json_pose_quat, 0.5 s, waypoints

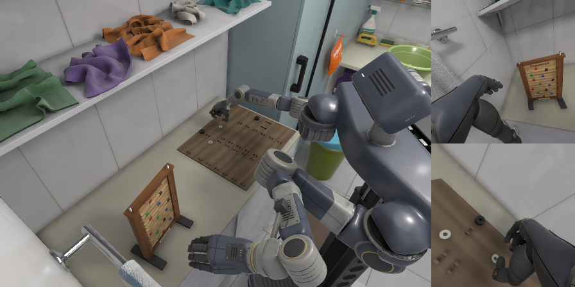R 349 -720 856, 0 1 -100, 82 -57 -1, 18, tips 17 24 107, 17 70 108, 6 44 74, -10 40 66, -22 39 60. L 464 166 1200, 15 -35 -92, -95 19 -23, 96, tips 15 12 123, 21 -106 124, 4 -106 125, -13 -107 122, -28 -104 102. Base. Camera 505 461 1852, -8 -71 -70, -99 11 0
{"right": {"position": [0.349, -0.720, 0.856], "rotation": [0.004, -0.886, -0.464, -0.001], "gripper": 0.018, "thumb": [0.017, 0.024, 0.107], "index": [0.017, 0.070, 0.108], "middle": [0.006, 0.044, 0.074], "ring": [-0.010, 0.040, 0.066], "little": [-0.022, 0.039, 0.060]}, "left": {"position": [0.464, 0.166, 1.200], "rotation": [0.053, 0.606, -0.771, 0.188], "gripper": 0.096, "thumb": [0.015, 0.012, 0.123], "index": [0.021, -0.106, 0.124], "middle": [0.004, -0.106, 0.125], "ring": [-0.013, -0.107, 0.122], "little": [-0.028, -0.104, 0.102]}, "base": [0.000, 0.000, 0.000]}

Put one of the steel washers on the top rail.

{"right": {"position": [0.341, -0.739, 0.818], "rotation": [0.001, -0.886, -0.464, 0.001], "index": [0.017, 0.070, 0.107]}, "left": {"position": [0.464, 0.167, 1.199], "rotation": [0.051, 0.606, -0.771, 0.188]}}
